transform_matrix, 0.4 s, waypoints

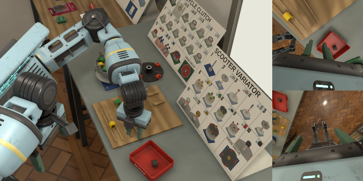R 365 -20 1204, 0 0 -100, 0 -100 0, 110. L 468 302 931, 1 0 -100, 99 -10 0, 32. Base. Camera 750 -457 1946, -24 67 -70, 94 34 0
right matrix: 1.000 0.001 0.001 0.365 0.001 -1.000 0.001 -0.020 0.001 -0.001 -1.000 1.204; gripper: 0.110
left matrix: 0.101 0.995 0.005 0.468 0.995 -0.101 0.005 0.302 0.005 0.005 -1.000 0.931; gripper: 0.032
base: 0.000 0.000 0.000

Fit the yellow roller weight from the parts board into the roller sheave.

left matrix: 0.513 0.858 0.005 0.398 0.858 -0.513 0.006 0.337 0.007 0.001 -1.000 0.935
